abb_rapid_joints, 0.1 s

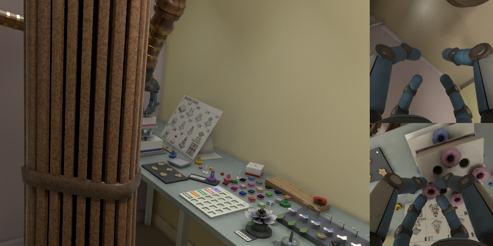R joints -51 31 43 76 -21 -98 25, 674 24 235, 0 0 -100, 96 -27 1, 31, tips 0 -24 179, 24 0 180, 0 26 178, -26 0 178. L joints 98 74 -124 133 54 -78 89, 373 414 323, 0 0 -100, -71 -71 0, 60, tips 0 40 179, 40 0 179, 0 -40 179, -39 0 179. Torso joints 707. Base. Camera -1239 -504 709, 95 16 -25, 19 -98 10
T_ROB_R: MoveAbsJ [-51.1,30.9,42.9,75.6,-20.8,-98.2,24.8], vmax, fine, tool0;
T_ROB_R: g_MoveTo 30.9;
T_ROB_R: Set_thumb [0.0,-24.3,179.0];
T_ROB_R: Set_index [24.0,-0.3,179.5];
T_ROB_R: Set_middle [0.0,26.2,178.3];
T_ROB_R: Set_ring [-26.1,0.4,178.3];
T_ROB_L: MoveAbsJ [97.5,73.7,-124.2,132.6,54.1,-78.0,88.9], vmax, fine, tool0;
T_ROB_L: g_MoveTo 60.2;
T_ROB_L: Set_thumb [0.0,40.2,179.0];
T_ROB_L: Set_index [39.7,0.0,178.8];
T_ROB_L: Set_middle [0.0,-39.7,178.5];
T_ROB_L: Set_ring [-39.3,0.0,179.0];
Set_torso [706.7];
Set_base [0.0,0.0,0.0];

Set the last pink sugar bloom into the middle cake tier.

T_ROB_R: MoveAbsJ [-51.1,30.8,43.0,75.5,-20.7,-98.1,24.8], vmax, fine, tool0;
T_ROB_R: g_MoveTo 32.9;
T_ROB_R: Set_thumb [0.0,-25.0,179.0];
T_ROB_R: Set_index [24.8,-0.3,179.5];
T_ROB_R: Set_middle [0.0,27.0,178.4];
T_ROB_R: Set_ring [-26.8,0.5,178.4];
T_ROB_L: g_MoveTo 60.6;
T_ROB_L: Set_thumb [0.0,40.1,179.0];
T_ROB_L: Set_index [39.4,0.0,178.9];
T_ROB_L: Set_middle [0.0,-40.2,178.8];
T_ROB_L: Set_ring [-40.2,0.0,178.9];
